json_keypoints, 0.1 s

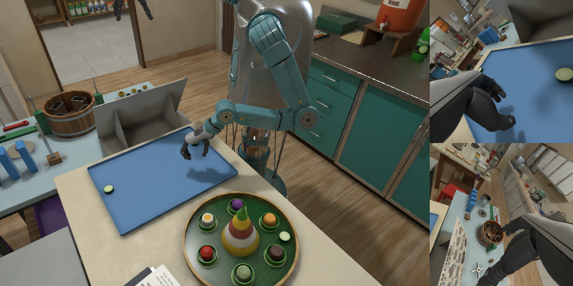R 504 35 479, 0 0 -100, 100 0 0, 96, tips 15 -12 123, 21 106 124, 4 106 125. L 289 342 67, 0 1 -100, -99 -12 0, 41, tips 15 -19 124, 22 -74 125, 4 -75 125. Base. Camera 240 1146 813, -2 -76 -65, -100 3 0
{"right": {"points": [504.3, 35.2, 598.7, 446.1, 35.1, 478.8, 562.1, 35.2, 478.6], "thumb": [15.0, -12.0, 123.1], "index": [21.2, 105.6, 124.3], "middle": [4.0, 106.3, 125.3]}, "left": {"points": [289.3, 340.9, 187.4, 259.2, 338.0, 67.4, 319.7, 345.2, 67.5], "thumb": [14.9, -18.8, 124.2], "index": [21.6, -74.4, 125.4], "middle": [4.0, -74.9, 125.2]}, "base": [0.0, 0.0, 0.000]}

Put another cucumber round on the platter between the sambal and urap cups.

{"right": {"points": [503.9, 35.0, 598.6, 445.8, 35.0, 478.7, 561.8, 35.1, 478.5]}, "left": {"points": [310.7, 289.3, 187.6, 280.5, 287.2, 67.6, 341.1, 290.6, 67.6], "thumb": [15.0, -18.5, 124.2], "index": [21.6, -74.5, 125.3], "middle": [4.1, -74.5, 125.2]}}
